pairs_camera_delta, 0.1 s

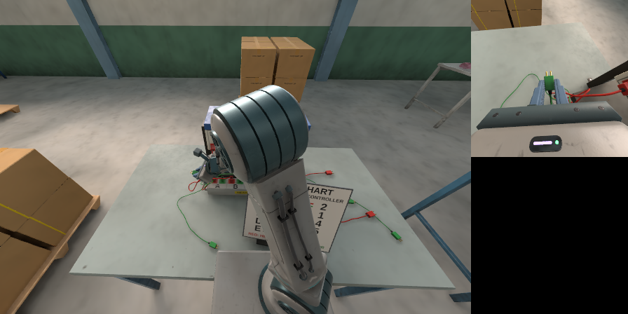R -171 72 703, -65 25 72, 27 -80 53, 19. Base. Camera 766, 0 -71 -70

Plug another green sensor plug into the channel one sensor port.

position x=+28 y=-29 z=+11 rotation rx=-3.5 ry=+9.6 rz=+15.1 grip=-19 | base forward=+0 left=+0 turn_left=+0.0
